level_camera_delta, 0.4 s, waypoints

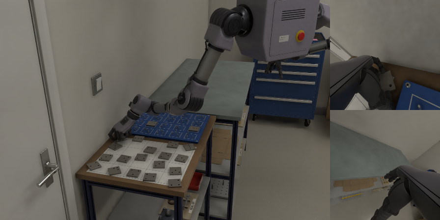R 633 613 1913, 0 100 0, -47 0 88, 96, tips 15 -12 123, 26 105 124, 5 106 125, -16 106 122, -40 102 103. L -241 812 1510, -7 99 14, 84 -1 55, 29, tips 15 -16 108, 24 -76 109, 5 -43 74, -11 -40 65, -27 -38 59. Base. Camera 809, -1 40 92, 100 2 0

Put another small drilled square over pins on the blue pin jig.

R501500500500500500500 L504502499500500499483t502474494i498523491m500500495r500500495l500500496 B500500500
